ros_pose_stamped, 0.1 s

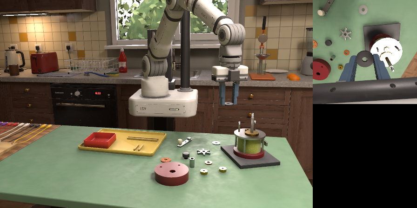R 555 345 197, -1 -1 -100, -33 94 0, 32. Base. Camera 1568 271 438, -96 -17 -24, -17 99 -2
pose: {position: {x: 0.5546, y: 0.3448, z: 0.1969}, orientation: {x: 0.169, y: -0.986, z: 0.003, w: 0.004}}
gripper: {position: 0.0323}
base: {forward: 0.0000, left: 0.0000, turn_left: 0.000}

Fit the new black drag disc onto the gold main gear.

pose: {position: {x: 0.5735, y: 0.4009, z: 0.1926}, orientation: {x: 0.169, y: -0.986, z: 0.000, w: 0.002}}
gripper: {position: 0.0000}
base: {forward: 0.0001, left: 0.0000, turn_left: 0.000}
